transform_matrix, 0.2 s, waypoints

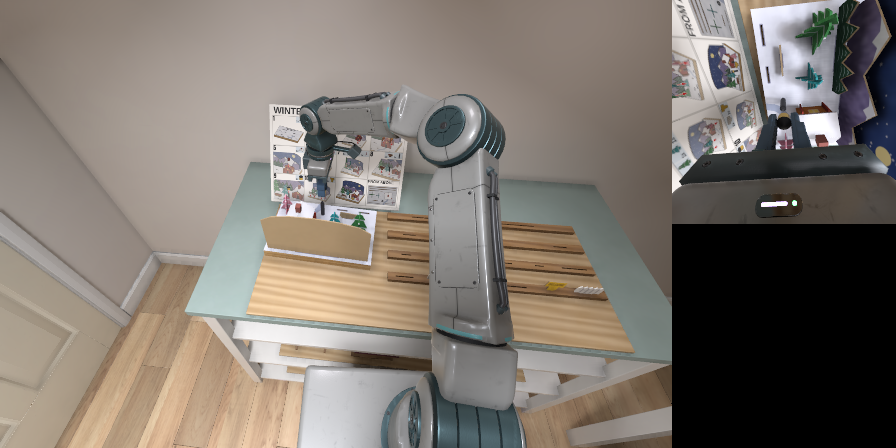R 628 224 943, 0 0 -100, -99 12 0, 19. Base. Camera 1 155 1542, 64 3 -77, 5 -100 0
matrix: -0.116 -0.993 -0.005 0.628 -0.993 0.116 -0.003 0.224 0.003 0.004 -1.000 0.943; gripper: 0.019
base: 0.000 0.000 0.000

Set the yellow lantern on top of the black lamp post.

matrix: -0.115 -0.993 -0.001 0.630 -0.993 0.115 0.000 0.227 0.000 0.001 -1.000 0.937; gripper: 0.000
